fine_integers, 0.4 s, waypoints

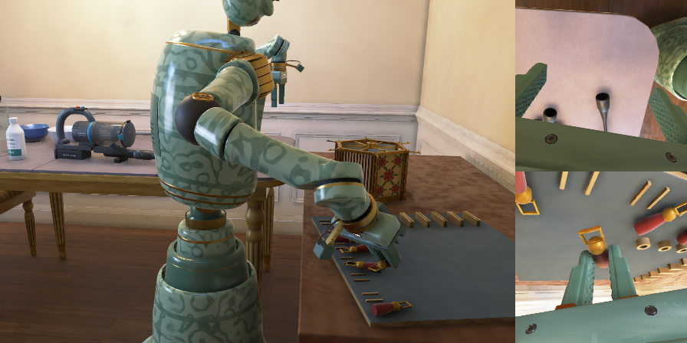R 244 -662 74, 61 23 -76, -40 91 -5, 17. L 341 392 241, 1 0 -100, -50 -87 0, 110. Base. Camera -174 -1359 435, 23 94 -25, 97 -24 1
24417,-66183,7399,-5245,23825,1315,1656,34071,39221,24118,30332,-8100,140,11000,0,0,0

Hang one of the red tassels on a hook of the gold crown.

26335,-66314,10332,-9525,22940,172,1066,34091,39211,24117,30327,-8099,137,11000,-3,-5,-4
